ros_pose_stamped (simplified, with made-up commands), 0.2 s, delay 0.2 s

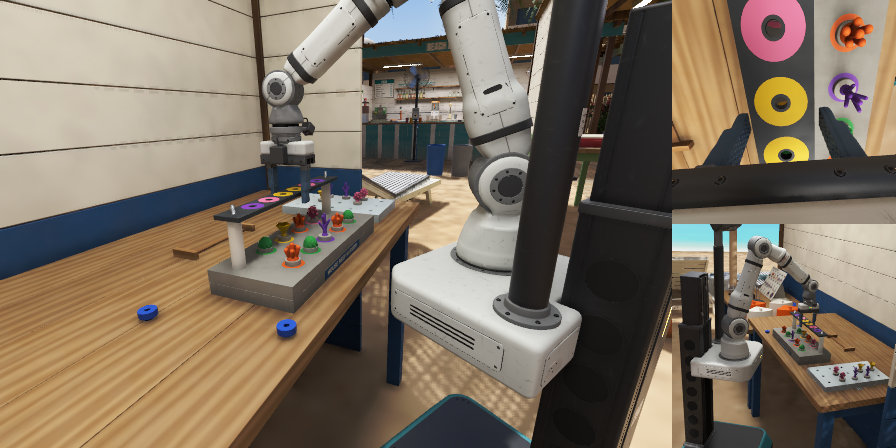R 396 278 142, 0 0 -100, -87 -50 0, 68. Base. Camera -263 633 314, 77 -56 -31, -59 -80 -2
pose: {position: {x: 0.3964, y: 0.2782, z: 0.1424}, orientation: {x: -0.866, y: 0.499, z: 0.001, w: 0.001}}
gripper: {position: 0.0678}
base: {forward: 0.0000, left: 0.0000, turn_left: 0.000}

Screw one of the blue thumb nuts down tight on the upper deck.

pose: {position: {x: 0.3964, y: 0.2805, z: 0.1634}, orientation: {x: -0.866, y: 0.500, z: 0.001, w: 0.002}}
base: {forward: -0.0003, left: 0.0000, turn_left: 0.000}
